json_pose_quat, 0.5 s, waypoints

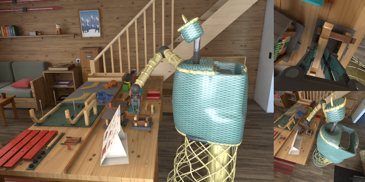R 563 -269 112, 0 -1 -100, -99 -15 0, 21. Base. Camera -13 1488 951, 29 -90 -32, -96 -29 -4
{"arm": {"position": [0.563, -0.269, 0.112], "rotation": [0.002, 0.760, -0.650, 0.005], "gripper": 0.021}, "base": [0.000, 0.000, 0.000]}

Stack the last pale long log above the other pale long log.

{"arm": {"position": [0.563, -0.270, 0.110], "rotation": [0.003, 0.760, -0.650, 0.006], "gripper": 0.013}}
